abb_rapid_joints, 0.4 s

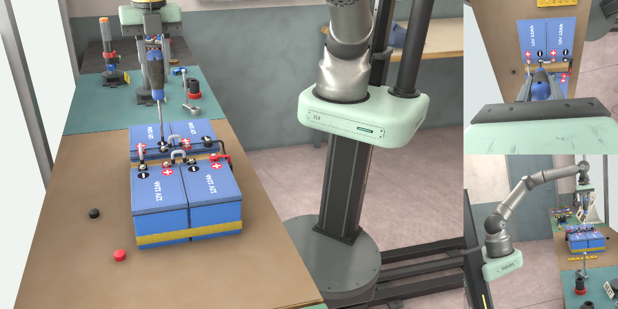R joints -22 60 -90 78 -119 -96 72, 580 -191 1057, 0 0 -100, -78 63 0, 32. Torso joints 484. Camera 1133 392 1312, -70 -51 -50, -58 81 -1
MoveAbsJ [-22.4,60.0,-90.1,78.0,-119.4,-96.0,71.9], vmax, fine, tool0;
g_MoveTo 31.5;
Set_torso [483.8];

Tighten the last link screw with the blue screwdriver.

MoveAbsJ [-22.9,54.1,-86.2,76.7,-125.8,-94.7,41.0], vmax, fine, tool0;
g_MoveTo 1.0;
